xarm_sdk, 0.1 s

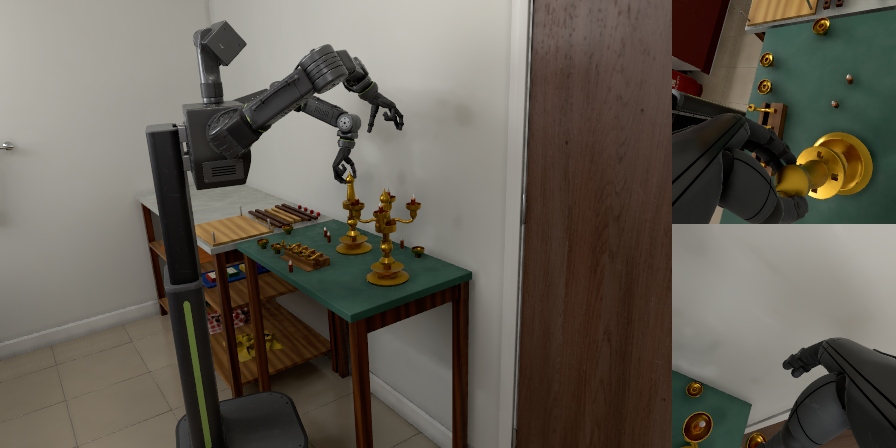R 561 -93 483, 0 0 -100, 100 0 0, 81, tips 13 -11 103, 20 89 104, 5 90 105, -8 34 56, -18 33 50. L 524 170 278, 37 -23 -90, 84 -33 43, 27, tips 12 -19 104, 21 -59 105, 5 -59 105, -8 -36 47, -18 -35 43. Base. Camera -88 -1663 695, 27 92 -29, 95 -30 -6
right.set_servo_cartesian([561.0, -93.0, 482.6, -179.9, 0.1, 90.0])
right.set_gripper_position(850)
right.move_thumb(12.6, -10.6, 103.2)
right.move_index(19.9, 88.9, 104.3)
right.move_middle(5.2, 89.6, 105.3)
right.move_ring(-8.3, 34.0, 55.9)
right.move_little(-18.3, 33.1, 50.1)
left.set_servo_cartesian([523.5, 170.1, 277.7, 154.3, 4.0, 66.8])
left.set_gripper_position(287)
left.move_thumb(11.9, -19.2, 104.2)
left.move_index(20.7, -58.6, 105.3)
left.move_middle(5.3, -59.3, 105.5)
left.move_ring(-8.1, -35.7, 47.0)
left.move_little(-18.2, -34.7, 43.3)
base.move(0.0, 0.0, 0.0)

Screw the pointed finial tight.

right.set_servo_cartesian([561.1, -93.3, 482.5, -179.8, 0.1, 90.0])
right.move_thumb(12.5, -10.3, 103.3)
right.move_index(19.9, 89.0, 104.3)
right.move_middle(4.8, 89.6, 105.3)
right.move_ring(-8.0, 34.0, 55.7)
right.move_little(-18.2, 33.2, 50.1)
left.set_servo_cartesian([523.4, 169.2, 278.0, 153.8, 3.9, 83.3])
left.set_gripper_position(300)
left.move_thumb(12.0, -18.3, 104.1)
left.move_index(20.4, -59.1, 105.5)
left.move_middle(4.9, -59.6, 105.4)
left.move_ring(-8.1, -35.8, 46.7)
left.move_little(-17.9, -34.7, 43.3)
base.move(-0.1, 0.0, 0.0)
